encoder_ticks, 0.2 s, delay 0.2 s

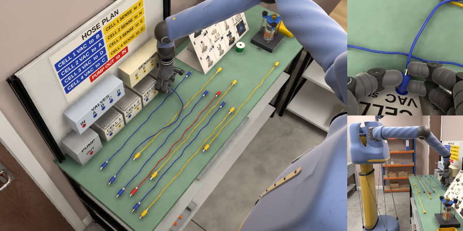R joints 91 30 -124 80 -58 6 36, 852 -256 29, -2 -1 -100, -27 96 0, 5, tips 0 -15 158, 15 12 160, -15 13 160. Torso joints 880. Base. Camera 115 464 1319, 39 -40 -83, -71 -70 0
3084,2385,640,2957,1384,2122,2460,5,0,-15,158,15,12,160,-15,13,160,880,0,0,2048

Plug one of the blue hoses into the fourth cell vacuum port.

3083,2378,641,2941,1383,2129,2454,0,0,0,148,15,-1,152,-15,-2,152,880,0,0,2048
